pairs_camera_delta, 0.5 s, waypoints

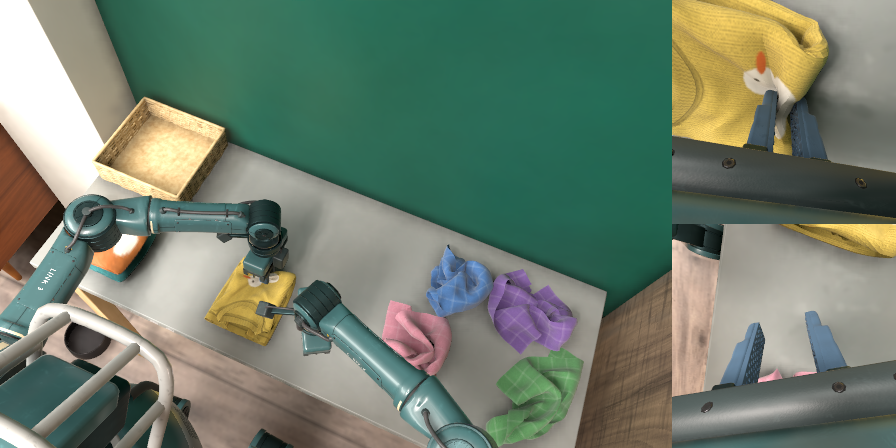R -47 205 1047, -9 38 92, -12 -92 37, 40. L -151 110 1202, -8 56 82, 39 -74 55, 15. Base. Camera 1911, 5 -48 -88

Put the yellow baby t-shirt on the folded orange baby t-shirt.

R: position x=+0 y=+0 z=+0 | L: position x=-2 y=+4 z=+0 rotation rx=+0.1 ry=-0.2 rz=+0.1 grip=-8 | base forward=+0 left=+0 turn_left=+0.0
